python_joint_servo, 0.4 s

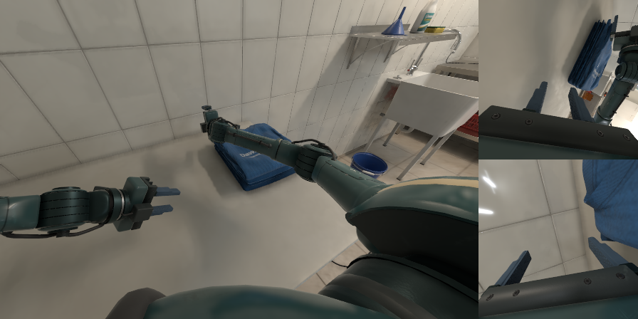R joints 62 29 -65 66 -1 -40 -22, 765 -235 944, 96 -9 -28, -28 0 -96, 110. L joints 111 30 -133 115 -130 6 -42, 442 -10 914, 26 -72 -64, 21 -61 77, 41. Torso joints 358. Base. Head -28 40. Camera 104 -40 1296, 68 -36 -64, -47 -88 0
right.servo_j([1.091, 0.499, -1.128, 1.155, -0.010, -0.704, -0.379])
right.gripper.move(0.110)
left.servo_j([1.942, 0.531, -2.313, 2.013, -2.264, 0.112, -0.729])
left.gripper.move(0.041)
torso.move(0.358)
base.move(0.000, 0.000, 0.000)
head.move(-0.489, 0.698)

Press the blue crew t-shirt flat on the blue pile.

right.servo_j([1.071, 0.492, -1.122, 1.131, -0.041, -0.678, -0.355])
